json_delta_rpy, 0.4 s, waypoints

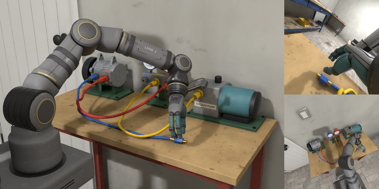R 373 -271 53, -8 -22 -97, -98 -15 11, 30, tips 12 18 104, 18 60 105, 4 61 105. Base. Camera -439 -690 513, 77 53 -35, 56 -83 -2

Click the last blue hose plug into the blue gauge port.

{"arm": {"position": {"x": -3.2, "y": -2.1, "z": -8.3}, "rotation": {"roll": -0.7, "pitch": 0.2, "yaw": -1.8}, "thumb": {"thumb_x": 0.2, "thumb_y": 0.1, "thumb_z": 0.0}, "index": {"index_x": 0.0, "index_y": -0.1, "index_z": 0.0}, "middle": {"middle_x": 0.0, "middle_y": 0.1, "middle_z": 0.0}}, "base": {"forward": 0.1, "left": 0.0, "turn_left": 0.0}}
